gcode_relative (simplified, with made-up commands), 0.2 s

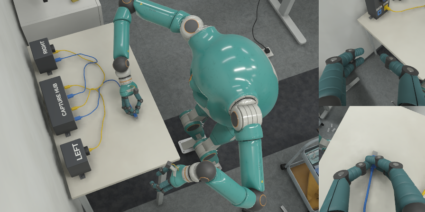R 430 -63 26, -1 68 -73, 95 24 22, 0, tips 0 -8 143, 12 -5 141, -12 14 147. L 480 318 170, 62 -36 -70, -66 -72 -21, 34, tips 0 26 146, 12 -24 147, -12 -24 147. Base. Camera 696 732 1621, -21 -43 -88, -92 39 3

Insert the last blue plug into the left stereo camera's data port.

T1 G91 G1 X8.7 Y7.0 Z20.5 A-0.1 B-1.0 C-6.1 S0.0
T1 M100 (thumb) 0.0 -4.9 4.9
T1 M100 (index) 0.0 4.4 3.5
T1 M100 (middle) 0.0 2.1 3.0
T2 G91 G1 X0.0 Y0.0 Z0.0 A0.0 B0.0 C0.0 S34.1
